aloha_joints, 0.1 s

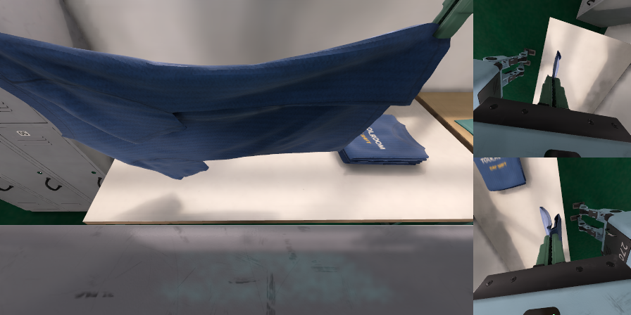R joints 147 48 -102 96 -56 109 139, 368 -273 1353, 5 0 -100, -100 -3 -5, 3. L joints 147 59 -100 99 -59 115 -43, 344 349 1351, 4 -1 -100, 100 4 4, 4. Torso joints 515. Base. Head 0 52. Camera 81 3 1433, 62 0 -78, 0 -100 0
[2.570, 1.022, -1.749, 1.721, -1.037, 2.010, -0.749, 0.03, 2.559, 0.841, -1.783, 1.681, -0.984, 1.898, 2.418, 0.03, 0.515, 0.000, 0.000, 0.000, 0.000, 0.907]

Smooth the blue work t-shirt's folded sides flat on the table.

[2.565, 1.012, -1.751, 1.709, -1.041, 2.009, -0.754, 0.02, 2.553, 0.838, -1.786, 1.667, -0.988, 1.899, 2.407, 0.01, 0.514, -0.006, 0.002, 0.002, -0.001, 0.908]
